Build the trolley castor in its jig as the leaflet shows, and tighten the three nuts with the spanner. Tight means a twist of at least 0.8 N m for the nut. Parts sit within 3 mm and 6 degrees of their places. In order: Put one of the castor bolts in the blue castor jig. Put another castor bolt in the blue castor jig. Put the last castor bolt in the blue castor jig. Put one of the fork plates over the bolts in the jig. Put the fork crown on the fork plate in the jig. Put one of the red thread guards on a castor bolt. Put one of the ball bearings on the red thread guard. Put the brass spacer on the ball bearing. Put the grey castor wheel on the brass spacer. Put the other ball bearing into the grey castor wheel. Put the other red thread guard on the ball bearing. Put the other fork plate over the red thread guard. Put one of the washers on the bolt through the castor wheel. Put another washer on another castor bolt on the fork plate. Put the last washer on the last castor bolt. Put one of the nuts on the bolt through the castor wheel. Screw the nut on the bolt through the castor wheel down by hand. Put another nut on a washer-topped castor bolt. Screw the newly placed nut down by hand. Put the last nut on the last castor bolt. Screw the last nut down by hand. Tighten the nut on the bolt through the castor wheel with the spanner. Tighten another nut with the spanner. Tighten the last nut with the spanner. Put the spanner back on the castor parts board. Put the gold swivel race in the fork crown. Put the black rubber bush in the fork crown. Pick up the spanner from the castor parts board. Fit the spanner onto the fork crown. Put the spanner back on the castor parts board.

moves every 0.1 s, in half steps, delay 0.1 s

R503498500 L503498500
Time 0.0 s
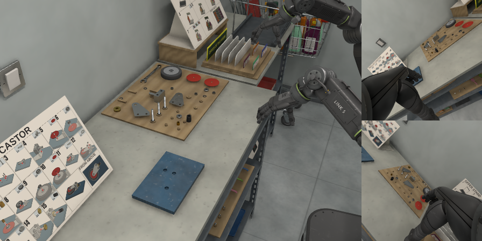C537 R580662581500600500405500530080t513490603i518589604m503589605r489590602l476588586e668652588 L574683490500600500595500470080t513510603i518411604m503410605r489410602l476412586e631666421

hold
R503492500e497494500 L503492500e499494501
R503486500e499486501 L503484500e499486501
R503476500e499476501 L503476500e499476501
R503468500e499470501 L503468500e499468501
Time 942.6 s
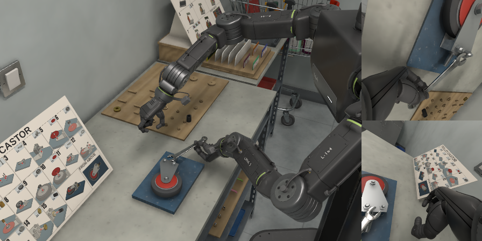C537 R475699497500600500412500452015t514520591i514559592m505537562r492534555l482532550e543639565 L513718502435503576500400504000t514467604i521456606m507456605r491464547l482465543e569675404

L496500498
L497500500499500499500
hold
hold
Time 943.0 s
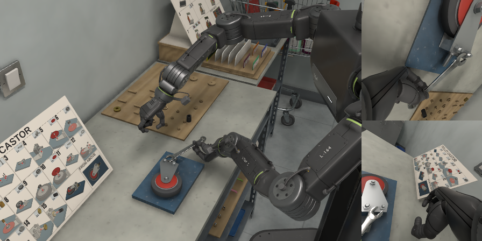C537 R475699497500600500412500452015t514520591i514559592m505537562r492534555l482532550e543639565 L512718502435504576499400504000t514467604i521456606m507456605r491464547l482465543e568674404

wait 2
L499498496
L495500494
L492500494
L493500495
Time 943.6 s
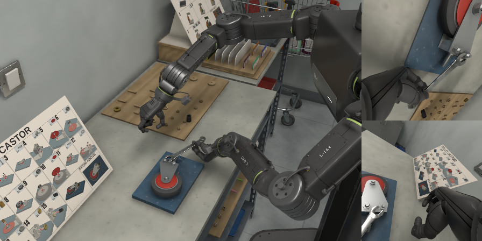C537 R475699497500600500412500452015t514520591i514559592m505537562r492534555l482532550e543639565 L511719501435504576499400505000t514467604i521456606m507456605r491464547l482465543e567674404

L493498495
L492498494
L492498494
L492498494
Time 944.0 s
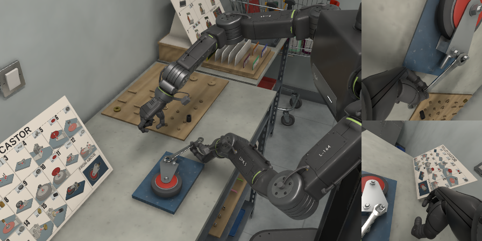C537 R475699497500600500412500452015t514520591i514559592m505537562r492534555l482532550e543639565 L509719500435504576499400504000t514467605i521456606m507456605r491464547l482465543e566673404

L493498495
L495500497
hold
hold
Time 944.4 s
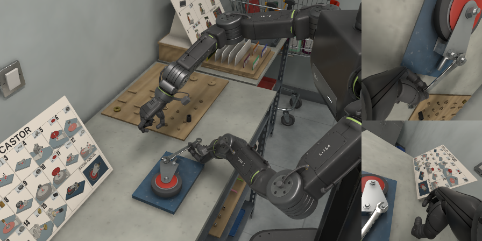C537 R475699497500600500412500452015t514520591i514559592m505537562r492534555l482532550e543639565 L508719500435504576499400505000t514467605i521456606m507456605r491464547l482465543e566672404

hold
L505498493500508500500
L508498485500516500500
L511498479499522501500
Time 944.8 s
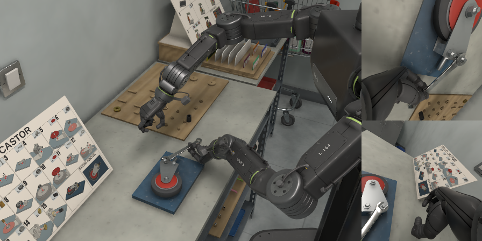C537 R476699498500600500412500452015t514520591i514559592m505537562r492534555l482532550e543639565 L508719499437504578499400505000t513467605i521456606m507456605r491464547l482465543e565672404

L511498477500522500500
L511500477500522500500
L510500475500522500500
hold
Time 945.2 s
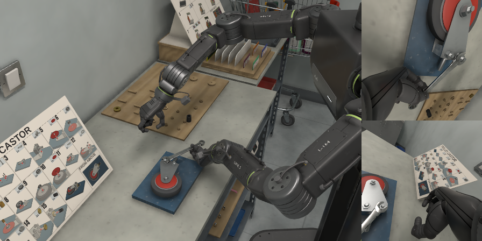C537 R475700498500600500412500452015t514520591i514559592m505537562r492534555l482532550e543639565 L510719497448504585499400505000t513467605i521456606m507456605r491464547l482465543e562666400

L505500485
hold
hold
hold
hold
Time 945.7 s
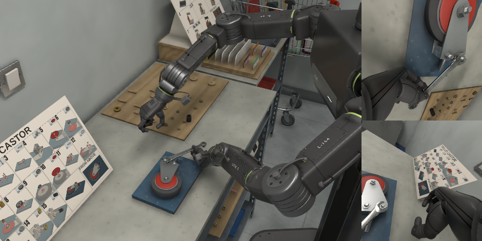C537 R475699498500600500412500452015t514520591i514559592m505537562r492534555l482532550e543639565 L511719496452504588500400505000t513467605i521456606m507456605r491464547l482465543e561662398

hold
L504500486500508500500
L507500478500516500500
L507500472500522500500
L508500469499522501500
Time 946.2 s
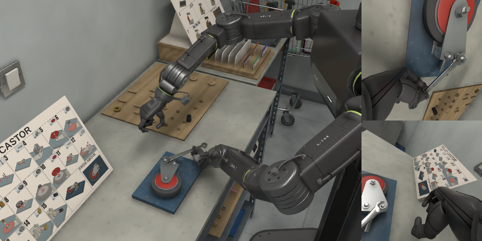C537 R475699498500600500412500452015t514520591i514559592m505537562r492534555l482532550e543639565 L511719494458504590500400504000t513467605i521456606m507456605r491464547l482465543e559659397

L506500476
L504500483
L502500487500502500500
L502500490
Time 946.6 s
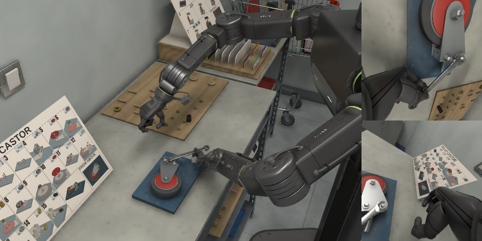C537 R476699498500600500412500452015t514520591i514559592m505537562r492534555l482532550e543639565 L512719492465504594501400505000t513467605i521456606m507456605r491464547l482465543e555652397

hold
hold
hold
L502500487500504500500
L502500485500506500500
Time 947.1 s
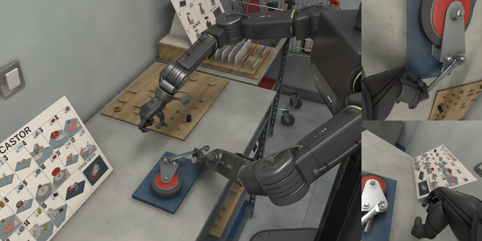C537 R475699498500600500412500452015t514520591i514559592m505537562r492534555l482532550e543639565 L512719492466504594501400505000t513467605i521456606m507456605r491464547l482465543e555651397

L502500485500506500500
hold
hold
hold
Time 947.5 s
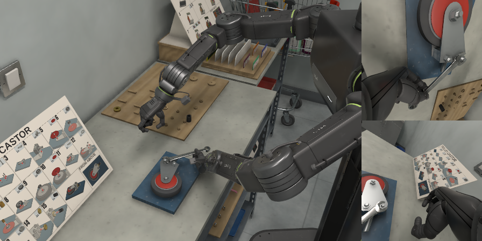C537 R476699498500600500412500452015t514520591i514559592m505537562r492534555l482532550e543639565 L512719491469504595501400504000t513467605i521456606m507456605r491464547l482465543e554649397

hold
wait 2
L504500483499508501500t504473486
L504500475499518501500
L503498470500524500500
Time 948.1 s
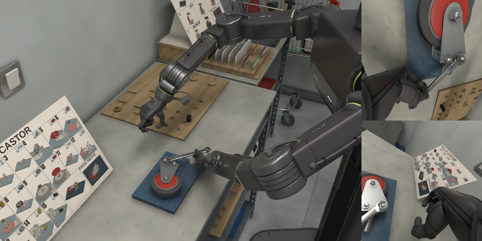C537 R475699498500600500412500452015t514520591i514559592m505537562r492534555l482532550e543639565 L513719490471504596501400505000t513467605i521456606m507456605r491464547l482465543e553648398

L502496469500524500500e475448522
L502496475
hold
hold
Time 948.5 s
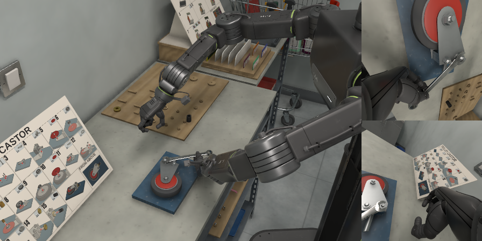C537 R475699498500600500412500452015t514520591i514559592m505537562r492534555l482532550e543639565 L513718487483504598502400504000t513467605i521456606m507456605r491464547l482465543e549639401

hold
hold
L501500483500508500500
L502500475500516500500
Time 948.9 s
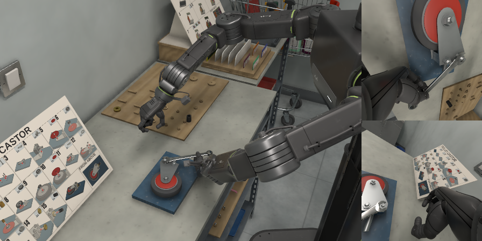C537 R475699498500600500412500452015t514520591i514559592m505537562r492534555l482532550e543639565 L513718487484504599502400504000t513467605i521456606m507456605r491464547l482465543e549639401

L500500470500522500500
L500500470499522501500e492482512
L500500476
L501500483499508501500
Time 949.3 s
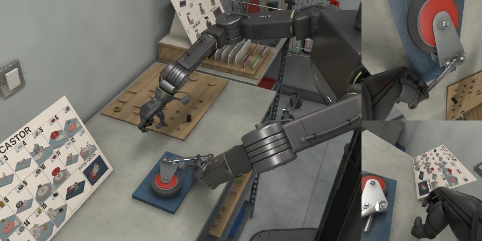C537 R475699498500600500412500452015t514520591i514559592m505537562r492534555l482532550e543639565 L514719483496504600502400504000t514467605i521456606m507456605r491464547l482465543e547635403

hold
hold
hold
L501500499500492500500
L502500506500484500500
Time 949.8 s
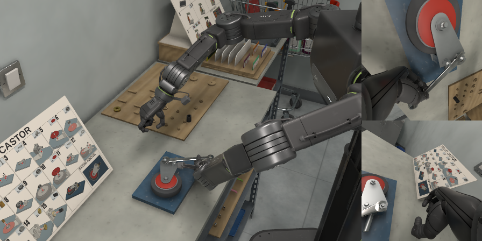C537 R475699498500600500412500452015t514520591i514559592m505537562r492534555l482532550e543639565 L514719483498504600502400504000t514467605i521456606m507456605r491464547l482465543e547635404

L504500510500480500500
L503498513500480500500
L504498510500486500500
L502498506
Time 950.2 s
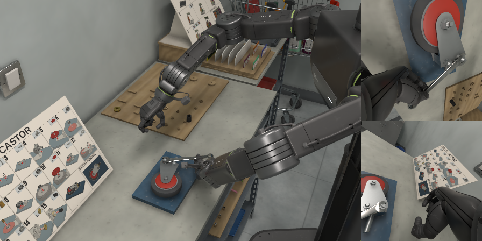C537 R476699497500600500412500452015t514520591i514559592m505537562r492534555l482532550e543639565 L514719484488505599502400505000t514467605i521456606m507456605r491464547l482465543e548637401

hold
hold
hold
L503494500
L503490500
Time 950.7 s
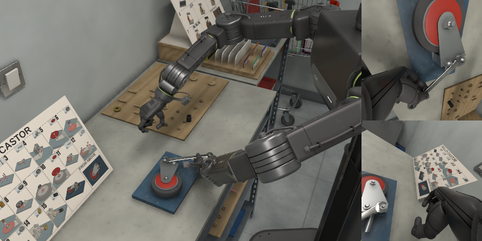C537 R475699497500600500412500452015t514520591i514559592m505537562r492534555l482532550e543639565 L514719485485505599502400505000t514467605i521456606m506456605r491464547l482465543e549638400

L503486500
L503484500
L501482499
L503482500501498501500
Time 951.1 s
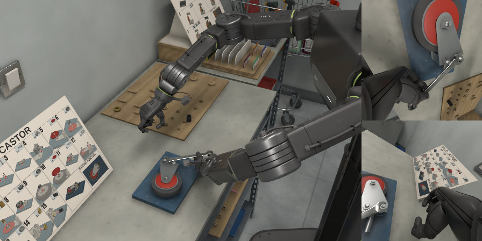C537 R475699497500600500412500452015t514520591i514559592m505537562r492534555l482532550e543639565 L514717485485505599501400505000t514467605i521456606m506456604r491464547l482465543e549637400

L505484509500492500500
L506488519500482500500m498511494
L504492529501474501500
L502494533501468501500m499509495
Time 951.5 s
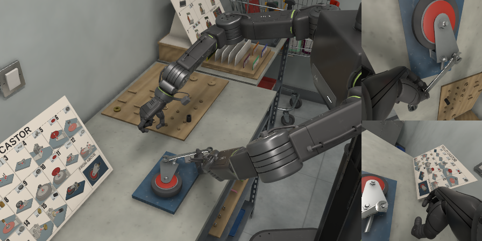C537 R475699497500600500412500452015t514520591i514559592m505537562r492534555l482532550e543639565 L514714487480505598501400505000t515467605i521455606m505457604r491464547l482465543e549637398

L501496537501464501500m501507496
L500498540500460500500
L497498542500458500500m499510495e533590516
L494498545500454500500e529586533
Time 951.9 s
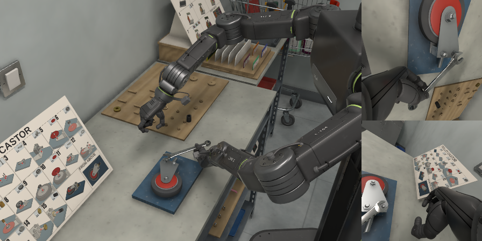C537 R475699497500600500412500452015t514520591i514559592m505537562r492534555l482532550e543639565 L513714493461504592500400505000t514466604i521455606m505456605r491464547l482465543e555650396

L487498546501452501500
L484498546501450501500t502474487m502507496
L482500546501450501500
L479502545501452501500
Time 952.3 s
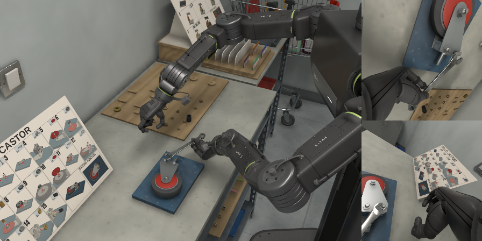C537 R475699497500600500412500452015t514520591i514559592m505537562r492534555l482532550e543639565 L510714500437505578499400505000t514466604i521455606m503456605r491464547l482465543e559664403

L477504544501454501500m500511493
L475502541501456501500
L476502537500458500500m498513493
L475502532500462500500m497513492
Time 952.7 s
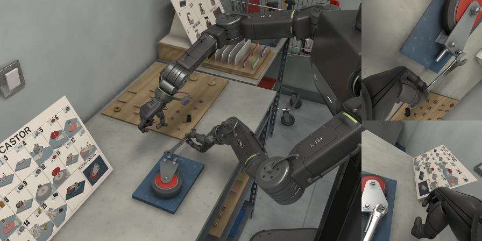C537 R475699497500600500412500452015t514520591i514559592m505537562r492534555l482532550e543639565 L505714507418504557498400504000t514466604i521455606m507455605r491464547l482465543e561673417

L476500527500466500500
L480502523500472500500m498512493
L488506513500482500500m500510495
L496512504
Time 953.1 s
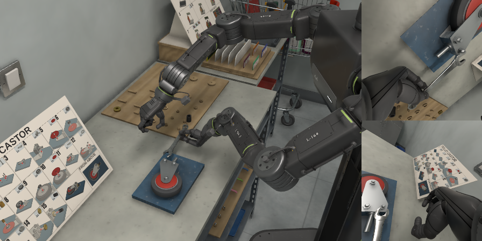C537 R475699498500600500412500452015t514520591i514559592m505537562r492534555l482532550e543639565 L499715512408504539497400503000t513466604i521455606m504455605r491464547l482465543e562676430

L501514499
L504512499
L503508500
hold
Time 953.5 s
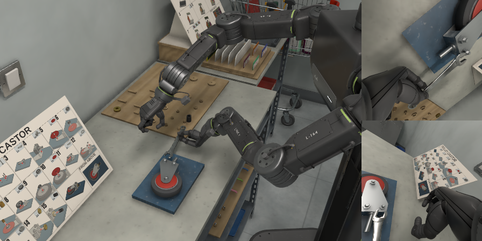C537 R475699498500600500412500452015t514520591i514559592m505537562r492534555l482532550e543639565 L499718512407504535497400503000t513466604i521455606m503455605r491464547l482465543e563676433

L501500499
hold
Lt502475488i494518491
hold
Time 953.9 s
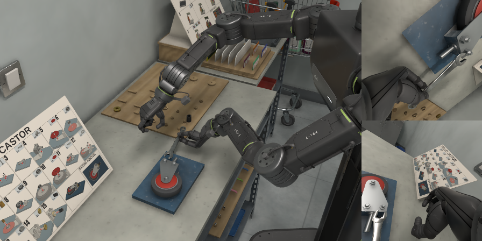C537 R475699498500600500412500452015t514520591i514559592m505537562r492534555l482532550e543639565 L499718513407504535497400503000t513466604i521455606m503455605r491464547l482465543e563676433

L503498495498500494500
L504498489495502488500
L502498487
L498500486498502494500
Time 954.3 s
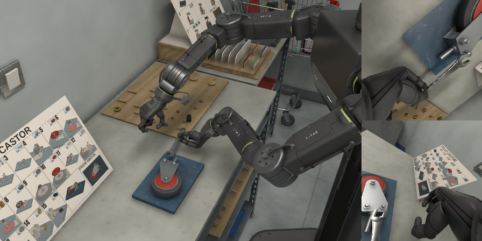C537 R475699498500600500412500452015t514520591i514559592m505537562r492534555l482532550e543639565 L499718512407509536493400505000t512467604i521457606m503455605r491464547l482465543e563676432

L495500488
L495498488
L495498488
L495498488
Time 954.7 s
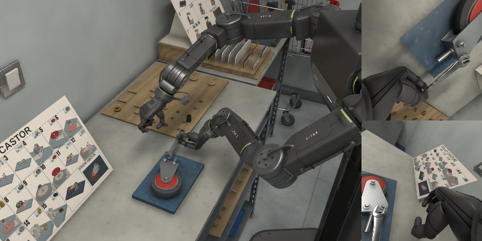C537 R475699498500600500412500452015t514520591i514559592m505537562r492534555l482532550e543639565 L498719510407511536491401506000t512465604i521458605m503456605r491464547l482465543e562675431

L494498490
L495498491i494516492m501511494
L498498491
L501498492
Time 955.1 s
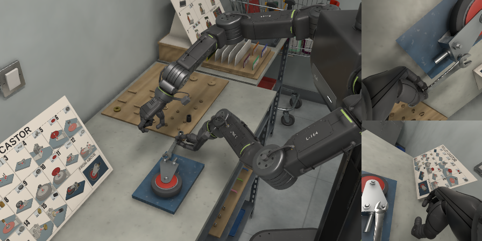C537 R475699498500600500412500452015t514520591i514559592m505537562r492534555l482532550e543639565 L497719508407510536491401506000t512466604i521457606m506455606r491464547l482465543e562675429

L500498494m497514492
hold
Lt504474487m497515491
hold
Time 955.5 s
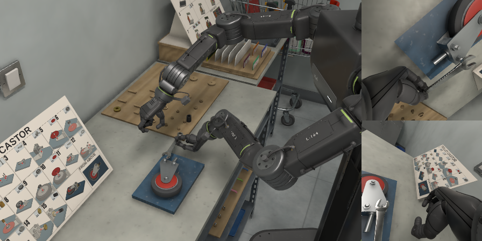C537 R475699498500600500412500452015t514520591i514559592m505537562r492534555l482532550e543639565 L496719508407510536491401506000t512466604i521457606m507455606r491464547l482465543e561675429

hold
Rt503502500i500503501m500500501 Lt505474487m500513493
Rt520512502i499517506m499499513r500500504l500500501
Rt536528496i502540503m498524538r499508529l500500512
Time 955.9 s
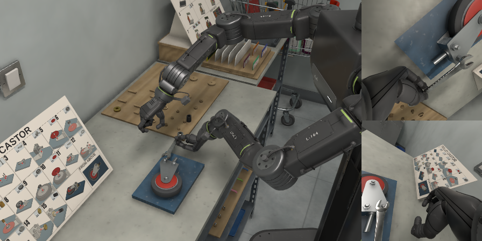C537 R475699498500600500412500452015t517521591i514561593m505536563r492534556l482532550e543639565 L496719508407510536491401506000t512467604i521457606m506455606r491464547l482465543e561675429

Rt537542485i504551491m498568536r495543545l494519534 Lt505474487m497515491
Rt519549474i506538487m499585510r494580525l486555530
Rt496543473i507518490m500562488r495573499l483566507
Rt490526482i505508492m501526485l489545491 Lt506473487m499513492
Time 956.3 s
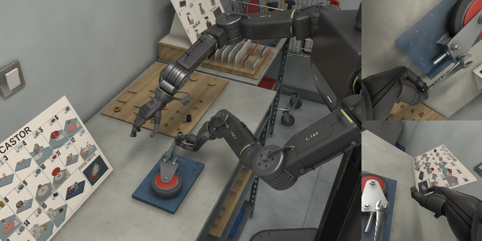C537 R475699498500600500412500452031t560569574i518615587m503611600r486594600l472568588e543639565 L496719508407510536491401506000t512467605i521457606m505455605r491464547l482465543e561675429

Rt496508493i502501499m500506495l498514493
Rt498495505i496483514m500485509r501495503l500502499
Rt495482511i492455524m499445513r502462514l502486507
Rt485471511i493432519m501420486r505428496l509452505
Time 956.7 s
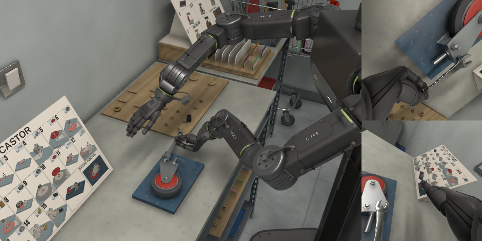C537 R475699498500600500412500452016t551582566i519609593m503613598r486610591l466596578e543639565 L496719508407510536491401506000t512467605i521457606m505455605r491464547l482465543e561675429

Rt475464502i497445507m502436464r505431464l514439480
Rt476469495i501469498m502471464r503461459l510457466
Rt483480496i501489498m501494483l507486471
Rt491491497i500496499m500498494l503498489
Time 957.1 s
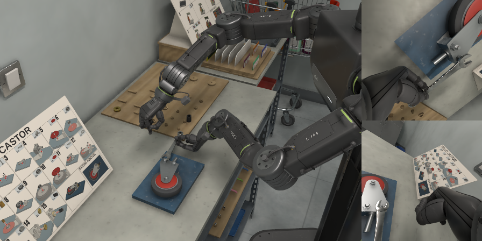C537 R475699498500600500412500452000t525543570i514544606m505537568r491534562l480533558e543639565 L496719508407510536491401506000t512467605i521457606m505455605r491464547l482465543e561675429

Rt496497499i500496499m500500496r500500495l501500496
Rm500500497l500500497 L506498500
Rt499499499l500500498 L508498506
L513498512
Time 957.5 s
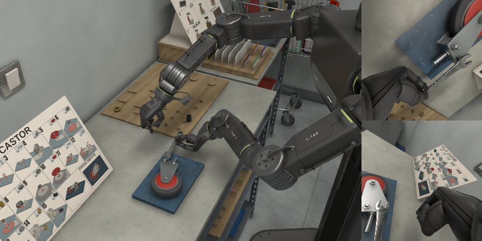C537 R475699498500600500412500452000t519538569i514541605m505537563r491534556l481533551e543639565 L497719508407511536491401506000t512467605i521457606m505455605r491464547l482465543e561675429

Ri500499500 L515498516i493518491m499513492
L516498518503502500500
L513498515504502499500
L509498508509502498500
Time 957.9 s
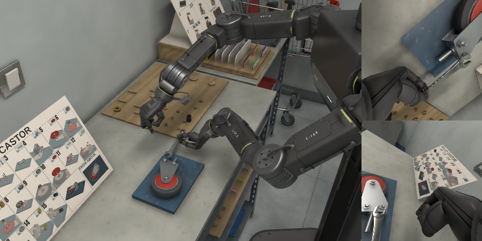C537 R475699498500600500412500452000t518537568i514540605m505537563r491534556l481532550e543639565 L499719511408510537491401505000t512467605i521457606m505455605r491464547l482465543e562675431

L504498502512502495500
L502498496514504495500
L500496497513504497500
L502498496509504498500
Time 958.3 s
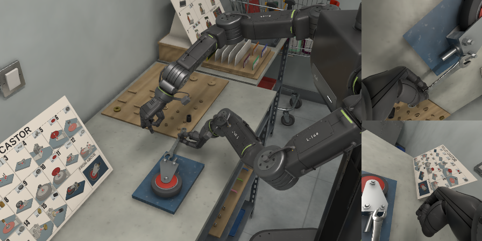C537 R475699498500600500412500452000t518537568i514540605m505537563r491534556l481532550e543639565 L499719512408510539489401499000t512467605i521457606m505455605r491464547l482465543e562676429

L502498496504502499500
hold
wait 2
L501500499500498500500
L500500497499496501500
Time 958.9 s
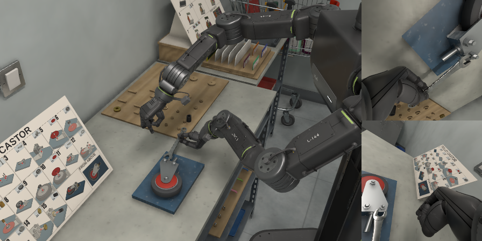C537 R475699498500600500412500452000t518537568i514540605m505537563r491534556l481532550e543639565 L499719511409510540487401495000t512467605i521457606m505455605r491464547l482465543e563676428

L499500496
L496500493t507473486
L496500490
L495498488
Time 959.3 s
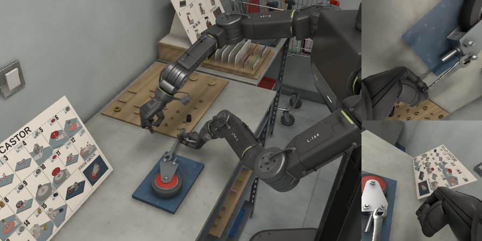C537 R475699498500600500412500452000t518537568i514540605m505537563r491534556l481532550e543639565 L498719511408509539488401496000t513467605i521457606m505456605r491464547l482465543e563676428

L494498487
L503498497
hold
hold
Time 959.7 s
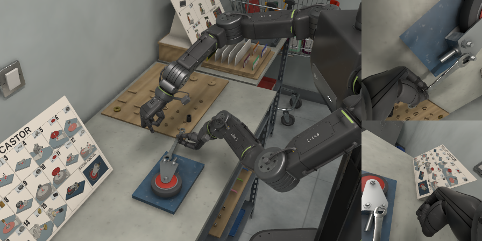C537 R476699498500600500412500452000t518537568i514540605m505537563r491534556l481532550e543639565 L498719510408509539488401496000t512467605i521457606m505456605r491464547l482465543e562676427

hold
hold
hold
hold
L501498499497500500500
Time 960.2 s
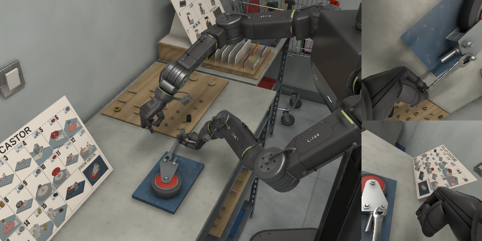C537 R475699498500600500412500452000t518537568i514540605m505537563r491534556l481532550e543639565 L498719510408510539488401496000t513467605i521457606m505456605r491464547l482465543e563676428

L503498500494500502500t507473487i493519490
L503498500493500504500
L501496499
L499496496
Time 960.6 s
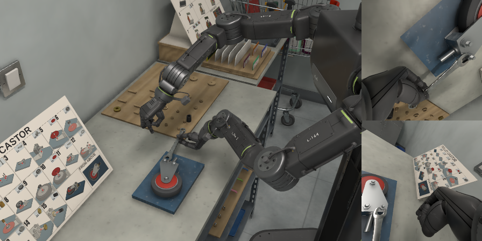C537 R475699497500600500412500452000t518537568i514540605m505537563r491534556l481532550e543639565 L498719511408510538489401499000t513467605i521457606m505456605r491464547l482465543e562676429

L498496491
L496498490
L495500488
L494500487
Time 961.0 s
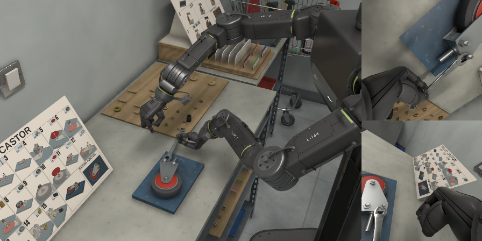C537 R476699498500600500412500452000t518537568i514540605m505537563r491534556l481532550e543639565 L498719510408510539489401499000t513468605i521457606m505456605r491464547l482465543e562675428

L503498497
hold
hold
L502498496
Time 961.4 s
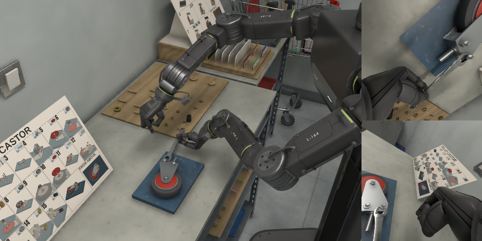C537 R475699498500600500412500452000t518537568i514540605m505537563r491534556l481532550e543639565 L498719510408510539489401499000t513468605i521457606m505456605r491464547l482465543e562675428

hold
hold
L503498497
L506498500
